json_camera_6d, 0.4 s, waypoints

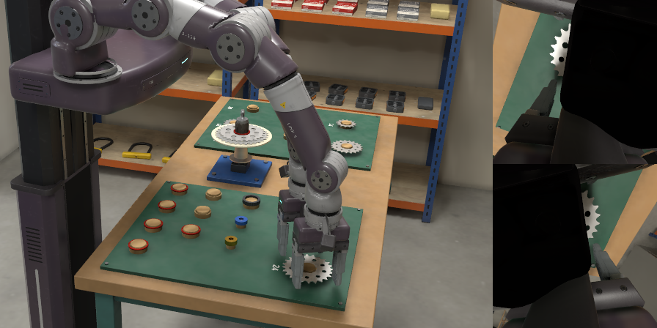R 134 217 1359, -4 91 42, 98 -5 19, 68. L 112 168 1462, -3 91 42, -98 5 -19, 68. Base. Camera 793, 4 -91 -42
{"right": {"position": [0.134, 0.217, 1.359], "rotation": [-0.193, -0.421, 0.886, 0.980, -0.048, 0.191], "gripper": 0.068}, "left": {"position": [0.112, 0.168, 1.462], "rotation": [0.197, 0.419, -0.887, -0.980, 0.053, -0.192], "gripper": 0.068}, "base": [0.000, 0.000, 0.000]}

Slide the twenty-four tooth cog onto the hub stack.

{"right": {"position": [0.133, 0.225, 1.367], "rotation": [-0.184, -0.421, 0.888, 0.982, -0.046, 0.182], "gripper": 0.068}, "left": {"position": [0.111, 0.179, 1.464], "rotation": [0.196, 0.414, -0.889, -0.980, 0.054, -0.191], "gripper": 0.068}, "base": [0.000, 0.000, 0.000]}
